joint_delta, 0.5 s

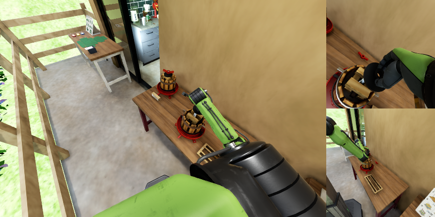R joints 5 37 111 -105 67, 432 -432 322, -6 -5 -100, 37 -93 3, 28, tips 14 27 124, 23 70 125, 6 70 125, -10 43 56. Torso joints 934. Base. Head -23 53. Camera 115 -31 902, 56 -24 -79, -39 -92 0

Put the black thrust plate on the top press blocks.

R499501504498501485t502525492i499488497m500487496r500500500 B500500503 E500500
